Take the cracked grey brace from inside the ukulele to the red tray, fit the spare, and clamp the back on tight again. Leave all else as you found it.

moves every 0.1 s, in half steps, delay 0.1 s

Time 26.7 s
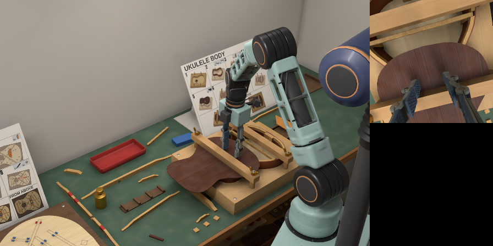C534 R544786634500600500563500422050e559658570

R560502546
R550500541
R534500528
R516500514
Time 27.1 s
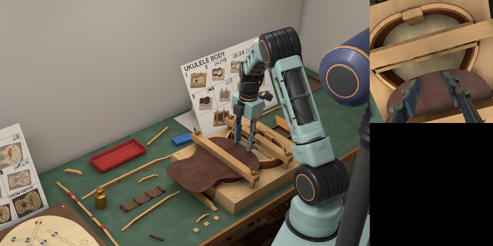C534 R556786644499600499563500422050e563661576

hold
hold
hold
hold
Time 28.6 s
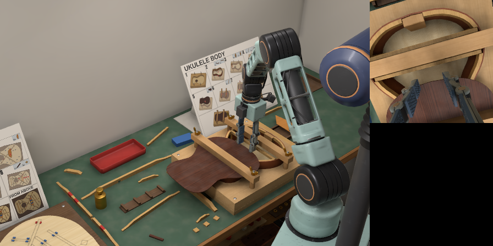C534 R556789644499600500563500422050e563662578

R437510448
R444510453
R455510462e490494484
R471510477
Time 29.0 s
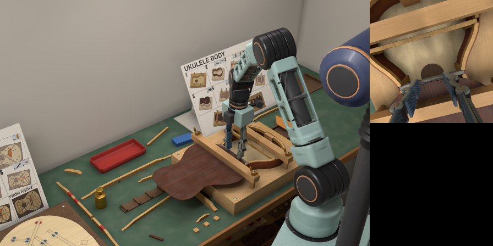C534 R545789635500600501563501422050e558659572

R487504489
R494476493
R499448498500496500490
R505454503501474502466
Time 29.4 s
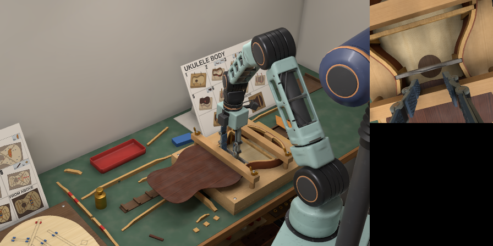C534 R541788632500600500563500422050e558658569

R505482503500450500500
R506498507500426500500
R506496507500408500500
R510496508500402500500
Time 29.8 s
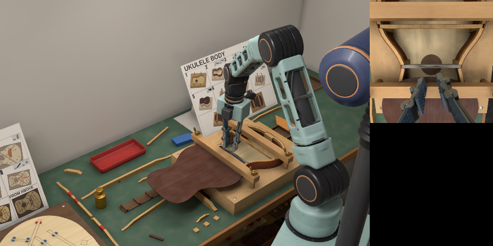C534 R542781633499600500586501449016e562655568

R510498508500398500500
R510500506500398500500
R510500506500402500500
R508506506500418500500
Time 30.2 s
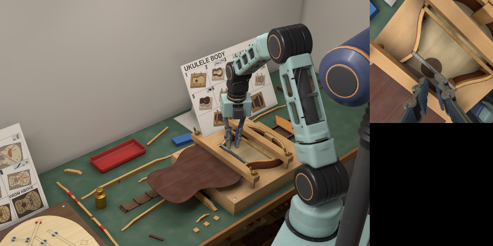C534 R544781634499600500598501521016e568655571

R508514506500440500500
R508524506500468500500
R505528505
R503520503500498500500
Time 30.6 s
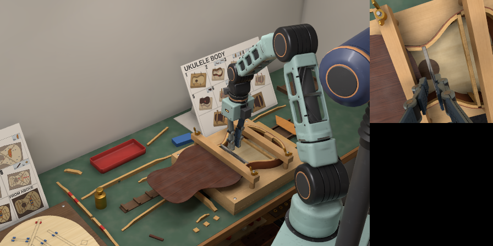C534 R546784636499600500578500562016e572656574

hold
hold
hold
R500514500
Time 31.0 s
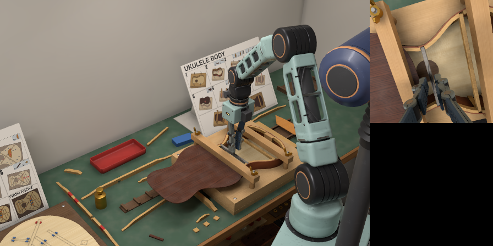C534 R546786636499600500578500563016e572658575

R500526500
R500528500
R500522500
R499514498
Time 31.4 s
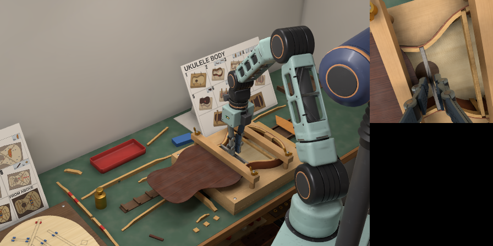C534 R546790636500600500578501563016e571659578

hold
hold
R500498500500500500484
hold
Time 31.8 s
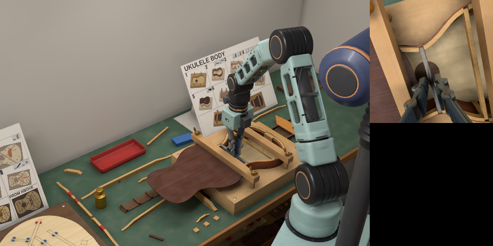C534 R546792636500600500578500563016e570660578

hold
hold
hold
hold
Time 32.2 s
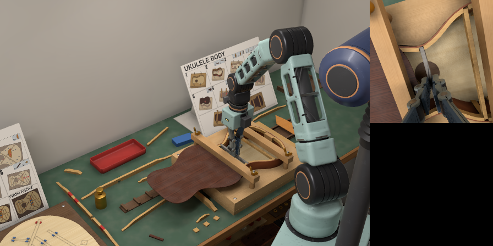C534 R546792636500600500578500563007e570660578

hold
R500490500
R500476500
R500462500
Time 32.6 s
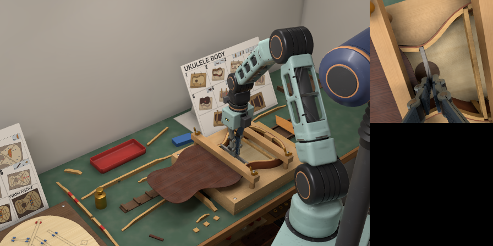C534 R546791636500600500578500563006e571660578

R500452500
R500452500
R500460500
R500478500
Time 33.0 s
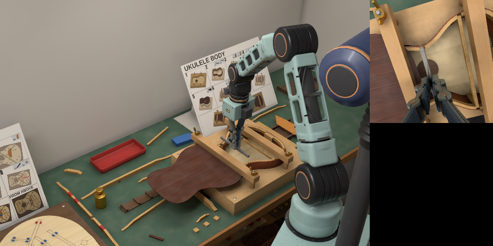C534 R546782636499600500578500563006e572656573

hold
hold
hold
R474492505502488501500
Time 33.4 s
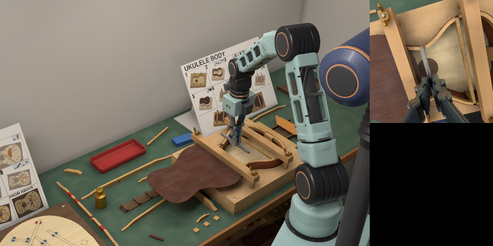C534 R546779636500600500578500563006e573655572

R445484510505476503500
R419480515507466504500
R404482519510458506500
R396486521512454507500
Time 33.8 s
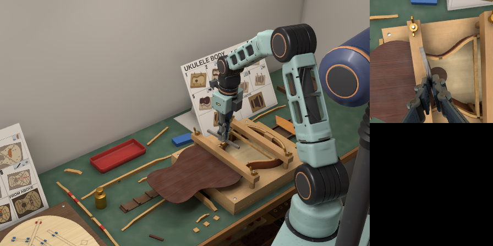C534 R533776638497600503564500577006e570655572

R394494520514454507500
R394498520514454505500
R394500520514454505500
R396502521516456504500
